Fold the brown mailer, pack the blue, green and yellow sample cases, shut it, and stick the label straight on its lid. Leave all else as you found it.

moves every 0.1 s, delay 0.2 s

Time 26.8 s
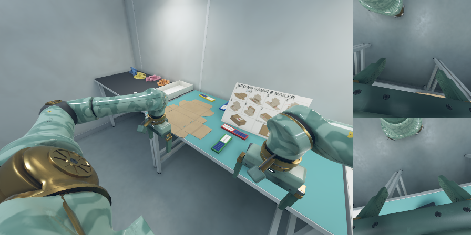C534 R553597297500600499429500570110e596534239 L479611354500600500429500571110e410557332 E545534

hold
R500497499e499495500 L500497499
R500491499e497483499 L500491499e499490500
R499483499e495473498 L499483500e499482499
R499475499e493466497 L499476500e499478498
R499472499e493465497 L499473499e500477499
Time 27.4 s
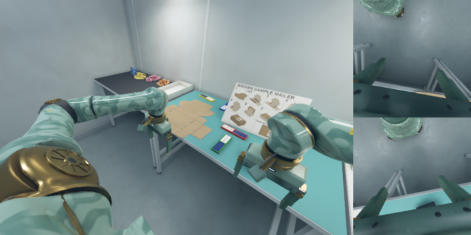C534 R554596297500600499429500570110e595531238 L480610355500600500429500571110e410555333 E545534

R500476500e494470497 L500476499e500479499
R500479500e495473498 L501478500e500479499
R500477500e495472498 L500477500e500478499
R500477499e495473498 L499477499e499478499
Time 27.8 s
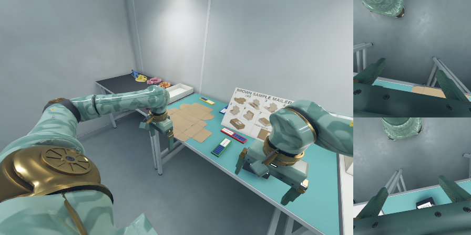C534 R556595299500600499429500571110e594528239 L482609357500600500429500571110e412557334 E545534

R500480499e496477498 L500480499e500481499
R500481500e496477499 L500481500e500481499
R500482500e496476499 L500482500e500479499
R500488500e496481500 L500488500e500482499
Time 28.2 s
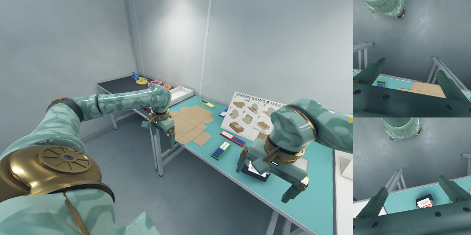C534 R557595301500600499429500570110e594526240 L483609358500600500429500571110e414556335 E545534

Re497490501
hold
hold
hold
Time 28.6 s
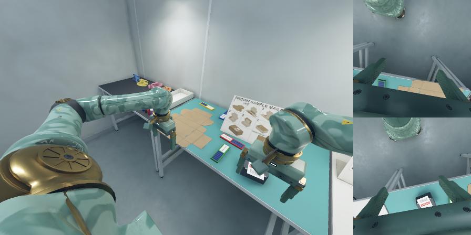C534 R558598301500600499429501571110e593525241 L484611359500600500430500571110e415557336 E545534

hold
L514511484500500500484
L529524469500500500468
L537530463
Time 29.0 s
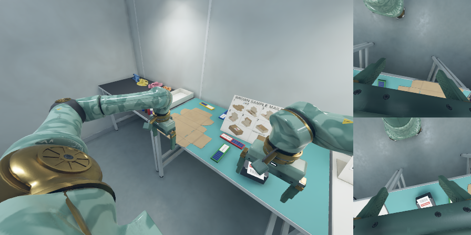C534 R558597301500600499429500571110e593525241 L486613357500600500429500571094e416558336 E545534

L537530463500499500484
L536530463
L535530463500500499484
L535530463
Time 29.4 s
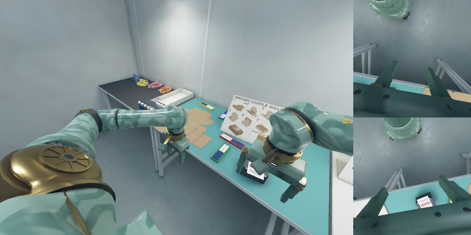C534 R557597301500600499429500571110e593525240 L501626341499600500429500570062e428571339 E545534

L535530464500500499484
L536530464
L534528465
L521517478
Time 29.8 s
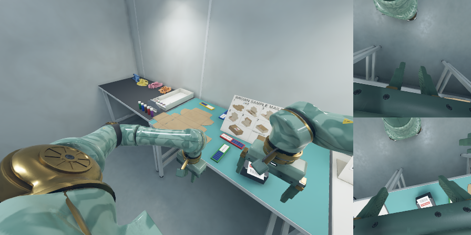C534 R557597301500600499429500571110e593525240 L516639325500600500429500570030e444584337 E545534

L507505491
L500500499
hold
hold
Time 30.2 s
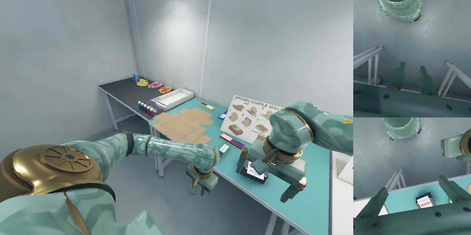C534 R558597301500600499429500571110e593525240 L521643319500600500429500570030e450589335 E545534

R499500499500501501500 L500499500
R496502499500503503500
R491504500500505506500
R486505500500509510500e504510500
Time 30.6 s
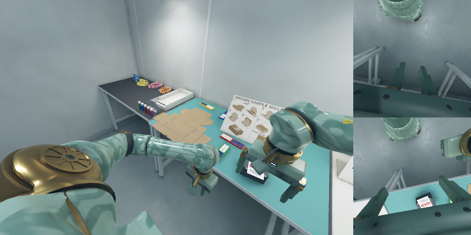C534 R556598301497600499431498573110e594526240 L521643320500600500429500570030e450589335 E545534

R482506501500512513500e507513497
R478506501499516517500e508519498
R474505502498520520500e510521495
R471504503496523523500e510526495
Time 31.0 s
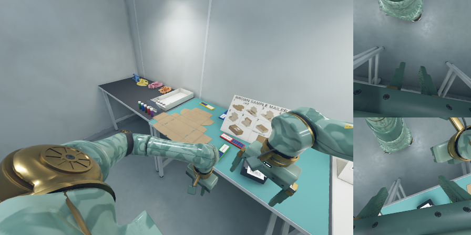C534 R548601302476597501449487585110e596532240 L521643320500600500429500570030e450589335 E545534

R469501505494527527500e511530493
R470498508491531530500e511533491
R473494510488534533500e512536487
R477491513484537536500e511539485
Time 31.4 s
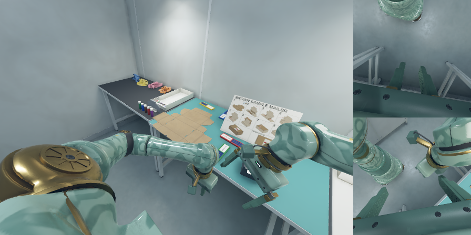C534 R537601304447584507487484598110e600543237 L521643320500600500429500570030e450588335 E545534

R484487517480539538500e510542481
R494486520476540541500e508543479
R505487523472541544500
R518488525468542548500
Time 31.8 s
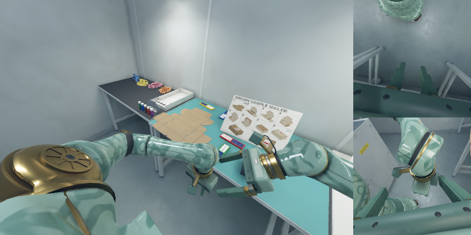C534 R530596311418551526541521589110e604560230 L521643320500600500429500570030e450589335 E545534

R532491527465543551500
R546496527464543554500
R558502525465543556500
R568507521466543556500
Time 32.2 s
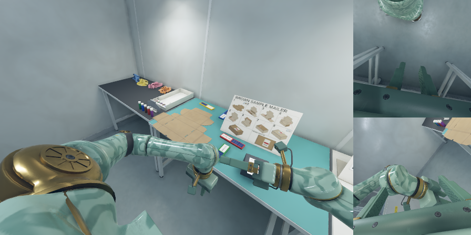C534 R542593323423513562539587530110e605577219 L521643320500600500429500570030e450589335 E545534

R572512515468542554500
R569517507472539550500
R563522498474537546500
R556527490475535542500e503505481
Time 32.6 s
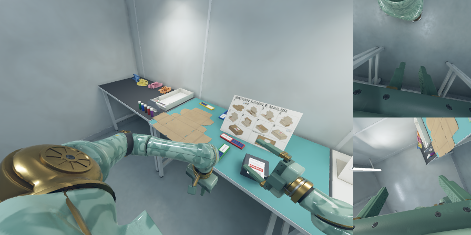C534 R571598329466506594466592482110e605585207 L521643320500600500429500570030e450589335 E545534

R548533482475533539500
R539538474474531536500
R531540466474530533500
R522541459474529531500e504498486
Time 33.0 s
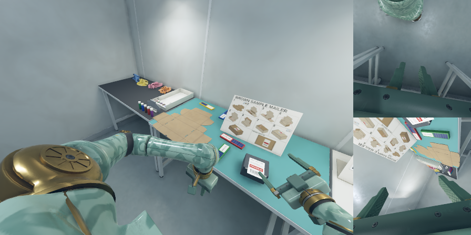C534 R591611322502533594414548484110e607586200 L521643320500600500429500570030e450588335 E545534

R515540453474527528500
R509537448474526525500
R502534445475524522500
R498530444475523520500
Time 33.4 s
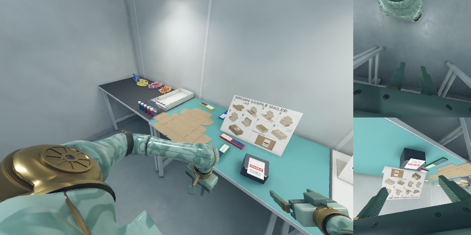C534 R598628303514569571401507512110e608586193 L521643320500600500429500570030e450588335 E545534

R496526443476521518500e501500487
R494521444477519515500e500501486
R493517446478518513500e500500487
R493513449480516511500e500500488
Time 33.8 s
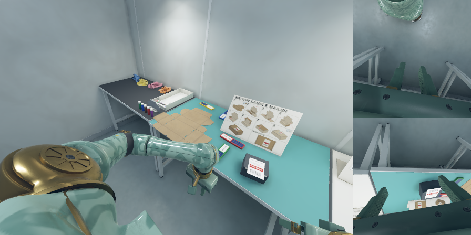C534 R596640277509593536412491546110e609586187 L521643320500600500429500570030e450589335 E545534

R494509454482514508500e500500488
R494506460484512506500e500500490
R495503466487510505500e500499492
R496502472489508504500e500500493
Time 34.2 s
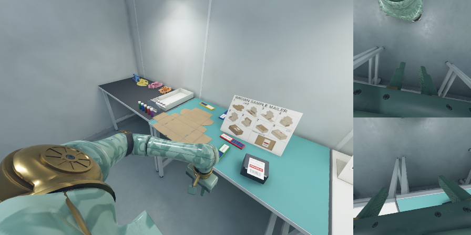C534 R594643258503599512423495564110e609586181 L521643320500600500429500570030e450589335 E545534

R497501478491506503500e500500495
R498500485494504502500e500499497
R498500491496502501500e500499498
hold
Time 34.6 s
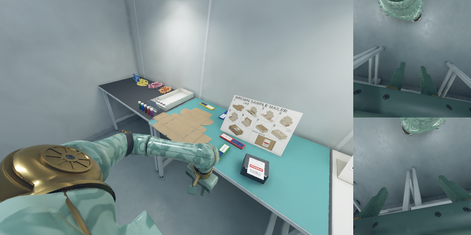C534 R593644250500600501429499570110e608586179 L521643320500600500429500570030e450589335 E545534

hold
hold
B500501500
B502504500
B505509500
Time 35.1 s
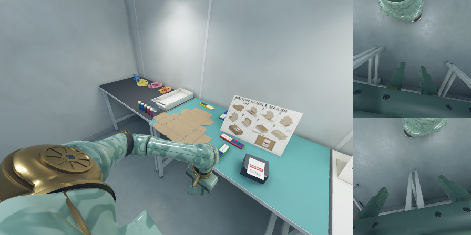C534 R592644250500600500429500570110e608586179 L521643320500600500429500570030e450589335 E545534

B508515500
B510521500
B513525500
B515530500
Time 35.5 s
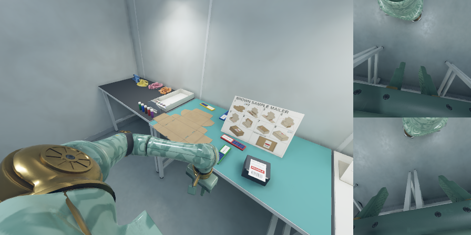C534 R592644250500600500429500570110e608586179 L521643320500600500429500570030e449589335 E545534

B518535500
B520540500
B522544500
B524548500
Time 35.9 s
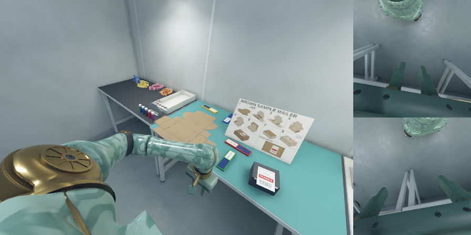C534 R592644250500600500429500570110e607586182 L521643320500600500429500570030e449589338 E545534

B526552500
B528555500
B529558501
B531560501
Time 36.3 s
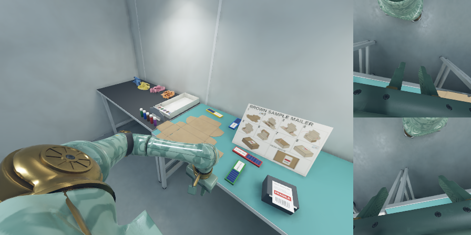C534 R592644250500600500429500570110e607586182 L521643320500600500429500570030e449589339 E545534

B532562500
B532564500
B532564500
B533566500
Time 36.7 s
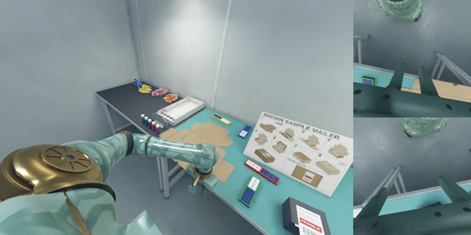C534 R592644250500600500429500570110e608586179 L521643320500600500429500570030e449589335 E545534

B533566500
B533566500
B533564500
B532563500
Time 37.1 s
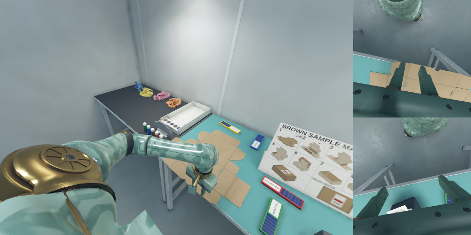C534 R592644250500600500429500570110e608586179 L521643320500600500429500570030e450589335 E545534

B532563500
B530560501
B529558501
B527554500
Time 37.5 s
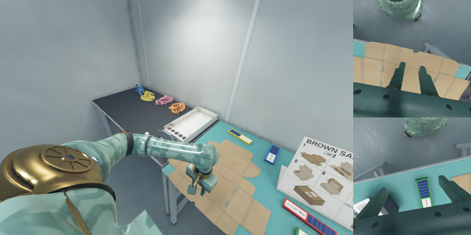C534 R592644250500600500429500570110e608586179 L521643320500600500429500570030e450589335 E545534

B526551500
B525548500
B522544500
B520540500
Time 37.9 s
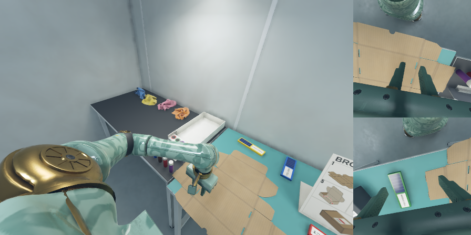C534 R592644250500600500429500570110e608586181 L521643320500600500429500570030e449589338 E545534

B518534500
B515530500
B512525500
B510520500
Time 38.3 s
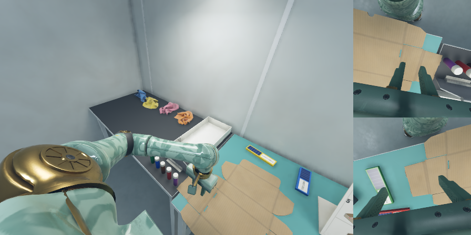C534 R592644249500600500429500570110e608586180 L522643320500600500429500570030e449589337 E545534

B508515500
B505509500
hold
hold
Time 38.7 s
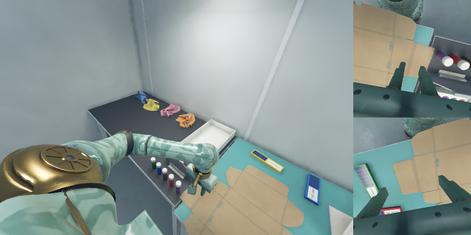C534 R592644249500600500429500570110e609586179 L522643319500600500429500570030e450589335 E545534

hold
hold
hold
hold
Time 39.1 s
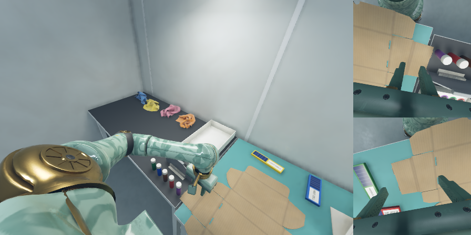C534 R592644250500600500429500570110e608586179 L521643320500600500429500570030e450589336 E545534

hold
E498501
E482508
E453522
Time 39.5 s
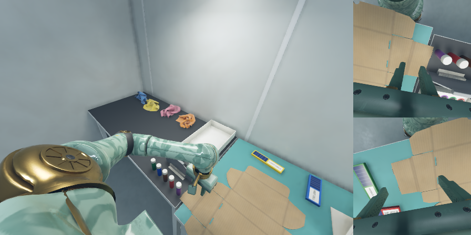C534 R592644250500600500429500570110e608586179 L521643320500600500429500570030e450589335 E545534

E419538
E390552
E376559
E379557
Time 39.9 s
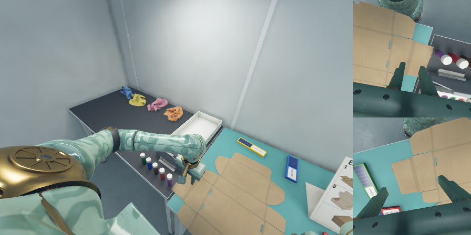C540 R585642270500600500416500554110e616584204 L501641323500600500416500554030e428586324 E532540

E399547
E434531
hold
hold
